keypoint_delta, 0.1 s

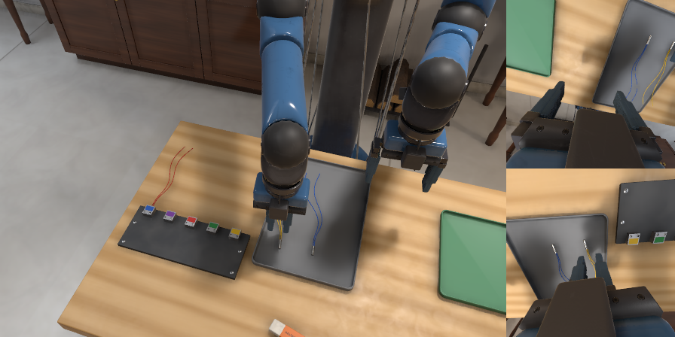R 49 693 444, 0 100 0, -98 0 18, 20. L 270 608 488, 0 100 0, -98 0 21, 94. Camera 743, 0 76 64, 100 0 0

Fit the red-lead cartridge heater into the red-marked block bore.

R463488511500501500501501502 L500500500
